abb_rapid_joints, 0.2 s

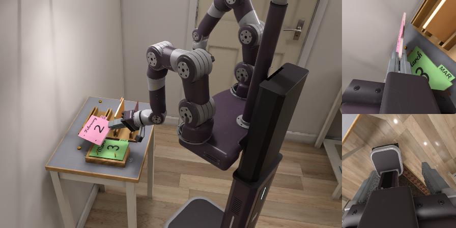R joints 6 8 20 123 0 29 -6, 350 -220 217, 0 0 -100, 0 -100 0, 94. L joints -7 13 76 98 37 -70 -65, 433 270 137, 78 47 -42, -15 -51 -85, 6. Torso joints 755. Base. Camera -404 932 1018, 49 -63 -61, -76 -65 5
T_ROB_R: MoveAbsJ [6.2,8.2,19.6,122.8,0.0,29.4,-6.3], vmax, fine, tool0;
T_ROB_R: g_MoveTo 94.0;
T_ROB_L: MoveAbsJ [-7.0,12.7,75.6,97.8,36.9,-70.3,-65.1], vmax, fine, tool0;
T_ROB_L: g_MoveTo 6.0;
Set_torso [755.3];
Set_base [0.0,0.0,0.0];

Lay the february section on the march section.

T_ROB_R: MoveAbsJ [6.3,8.2,19.6,122.8,0.1,29.4,-6.4], vmax, fine, tool0;
T_ROB_L: MoveAbsJ [-18.7,21.5,76.0,90.5,56.5,-75.4,-67.5], vmax, fine, tool0;
T_ROB_L: g_MoveTo 0.0;
Set_base [0.0,-0.1,0.0];
